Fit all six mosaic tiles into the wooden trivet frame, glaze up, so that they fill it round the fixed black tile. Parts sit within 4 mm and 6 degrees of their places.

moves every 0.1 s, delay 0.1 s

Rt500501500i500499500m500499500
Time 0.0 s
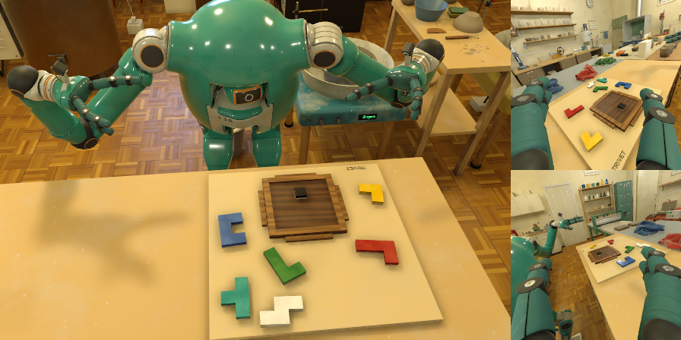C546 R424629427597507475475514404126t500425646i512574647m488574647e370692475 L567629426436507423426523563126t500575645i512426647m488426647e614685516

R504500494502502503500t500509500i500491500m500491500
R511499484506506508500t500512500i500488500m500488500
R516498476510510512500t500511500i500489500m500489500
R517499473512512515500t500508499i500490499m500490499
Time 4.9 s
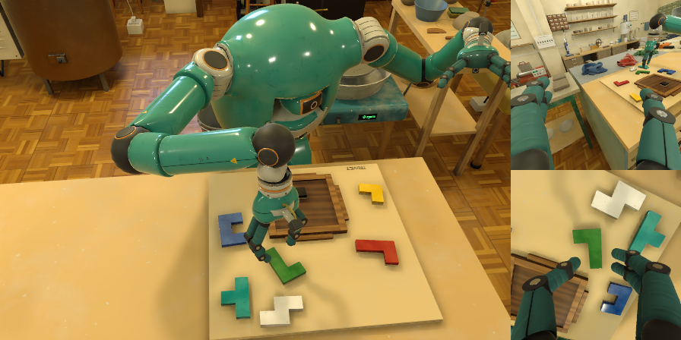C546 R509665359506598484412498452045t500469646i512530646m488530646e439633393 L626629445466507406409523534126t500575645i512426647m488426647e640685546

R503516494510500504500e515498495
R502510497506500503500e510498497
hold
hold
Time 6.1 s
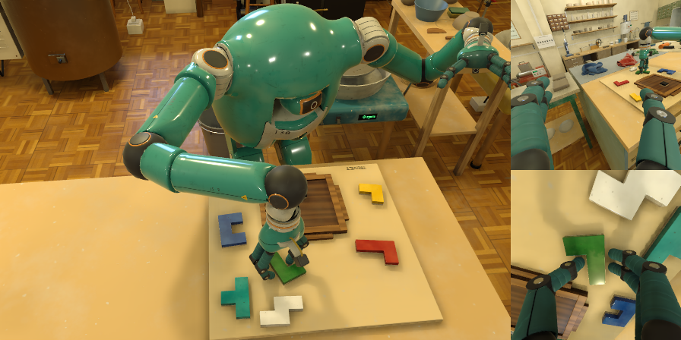C546 R510678357500600500412500452031t500477644i512525646m488525646e445635391 L626629445466507406409523534126t500575645i512426647m488426647e639685546

Rt500496501i500501501m500501501
Rt500501501i500498501m500498501
R500499500t500502501i500492501m500492501
Ri500496500m500496500
Rt500504500i500495500m500495500
Rt500502499i500498499m500498499
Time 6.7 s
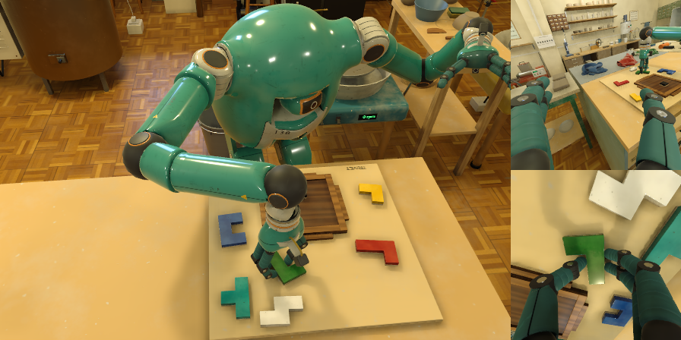C546 R510678357500600500412500452024t500479646i512520647m488520647e445635391 L626629445466507406409523534126t500575645i512426647m488426647e639685546

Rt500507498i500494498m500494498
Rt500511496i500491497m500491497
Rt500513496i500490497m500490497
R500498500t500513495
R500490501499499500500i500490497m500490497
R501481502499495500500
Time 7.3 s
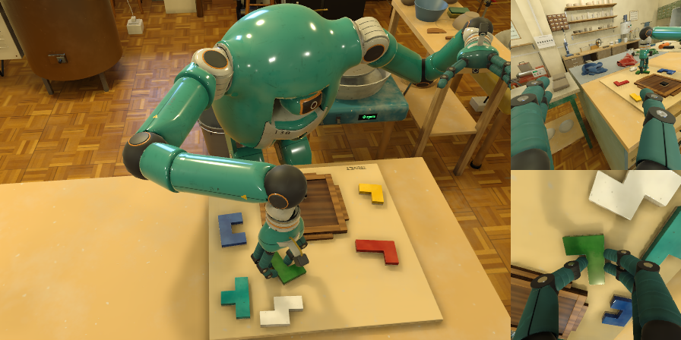C546 R510678357500600500412500452022t500480645i512519646m488519646e445635391 L626629445466507406409523534126t500575645i512426647m488426647e639685546

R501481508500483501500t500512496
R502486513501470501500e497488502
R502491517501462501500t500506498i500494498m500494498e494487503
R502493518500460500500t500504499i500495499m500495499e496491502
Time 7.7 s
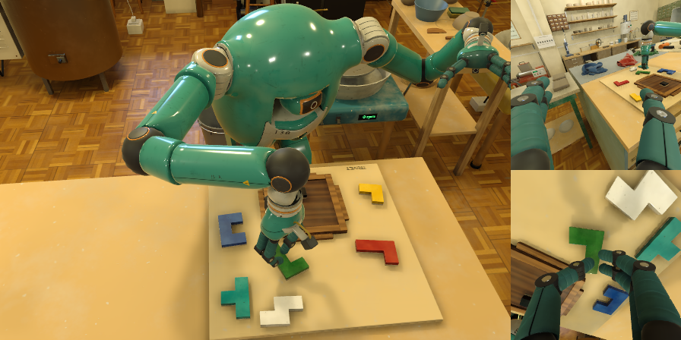C546 R511671360500600499427499432003t500490641i512510644m488510644e445631391 L626629445466507406409523534126t500575645i512426647m488426647e639685546

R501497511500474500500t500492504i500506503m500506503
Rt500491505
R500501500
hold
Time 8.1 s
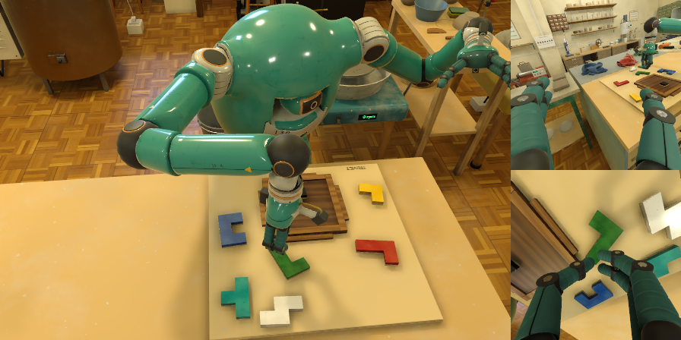C546 R511669365500600499458499409008t500487644i512512645m488512645e444629392 L626629445466507406409523534126t500575645i512426647m488426647e640685546

R500500499500502500500t500494500i500506500m500506500
R501500497500509500500t500486500i500514500m500514500
R501501495501517500500t500485500i500515500m500515500
R502503493501524499500t500489500
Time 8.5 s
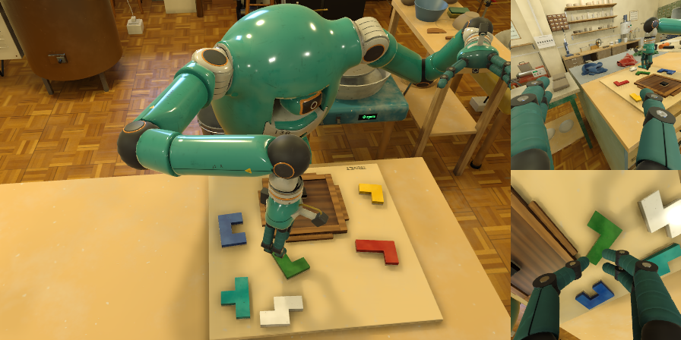C546 R511669364500600499452499412023t500479645i512519646m488519646e444629391 L626629445466507406409523534126t500575645i512426647m488426647e640685546

R502505493500528500500
R502506493499527500500
R502506494500523500500
R502506495500518500500
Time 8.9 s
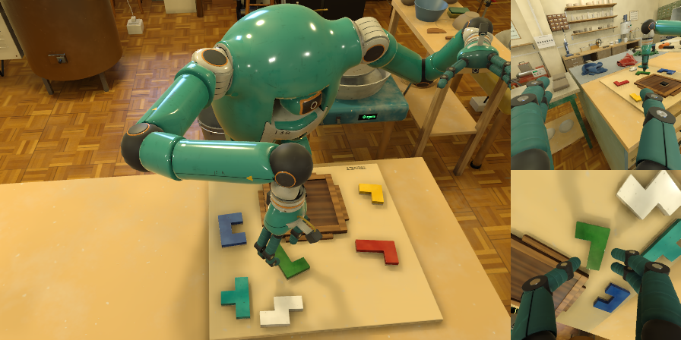C546 R512671361500600499423500436045t500469646i512530646m488530646e445630391 L626629445466507406409523534126t500575645i512426647m488426647e640685546

R502505496500514500500
R501503498500508500500
hold
hold
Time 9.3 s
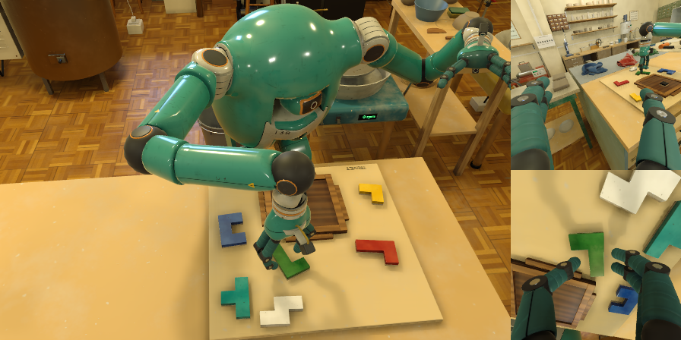C546 R513673360500600500411500454045t500468645i512530646m488530646e447631390 L626629445466507406409523534126t500575645i512426647m488426647e640685546

R499507501t500505500i500495500m500495500
R498513501499500500500
R499513500t500502500i500499500m500499500
R500509500t500504499i500497499m500497499
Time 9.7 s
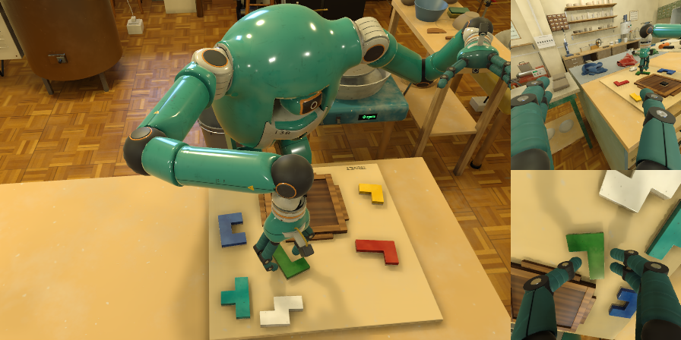C546 R513675360500600500411500454041t500470646i512529646m488529646e446632391 L626629445466507406409523534126t500575645i512426647m488426647e640685546

R500505500t500501500i500500501m500500501
R500502500t500506499i500496500m500496500
Rt500509498i500493499m500493499
Rt500499501i500499500m500499500
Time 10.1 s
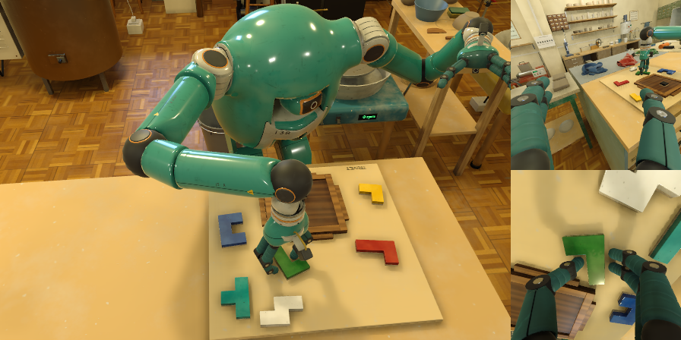C546 R512678360500600499411500454035t500474645i512526647m488526647e445633391 L626629445466507406409523534126t500575645i512426647m488426647e640685546

Rt500501501i500497500m500497500
Rt500497502i500497501m500496501
Rt500499500i500496500
Ri500495500m500495500
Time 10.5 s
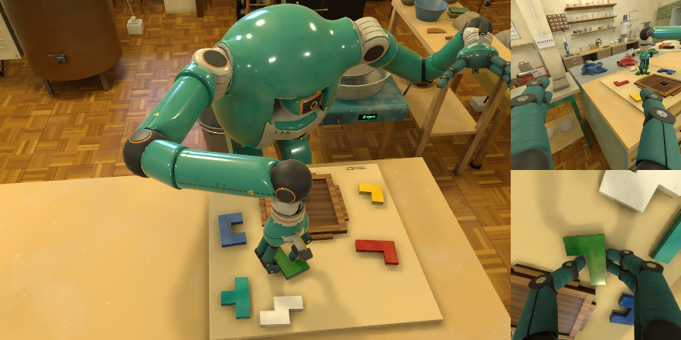C546 R512678360500600499411500455029t500477645i512523646m488523646e445633391 L626629445466507406409523534126t500575645i512426647m488426647e640685546

Rt500502500i500499500m500499500
Rt500507499i500497499m500496499
Rt500512496i500494497m500493497
Rt500514495i500491496m500490496
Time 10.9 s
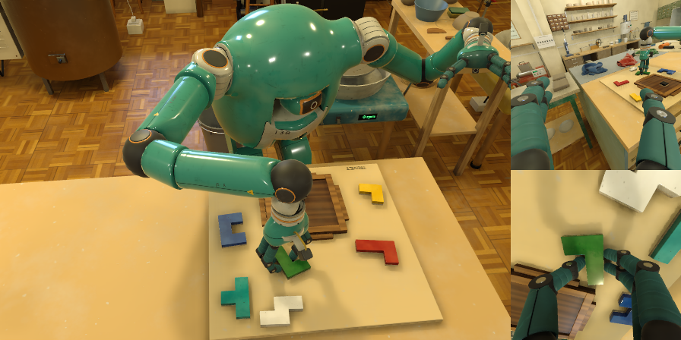C546 R512678360500600499411500454025t500477646i512519647m488519647e445633391 L626629445466507406409523534126t500575645i512426647m488426647e640685546

R500498500
R500490500500499500500i500490497m500490497e501493500
R500481502500495500500e502489500
R500481507501483500500e500489501
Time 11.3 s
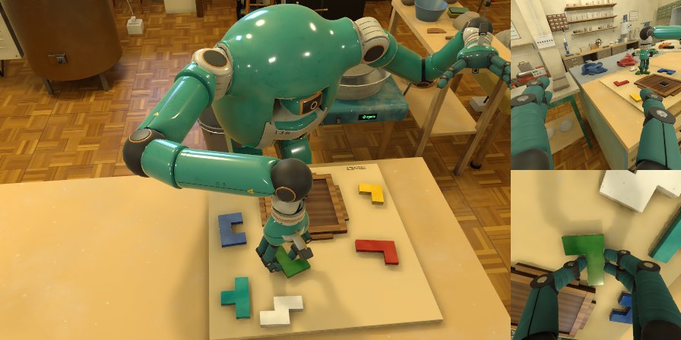C546 R513677360500600499411500454022t500479645i512518646m488518646e446632391 L626629445466507406409523534126t500575645i512426647m488426647e640685546

R501486513501469500500e499493501
R502491516501462501500
R502494517501460501500
R502495517501460500500
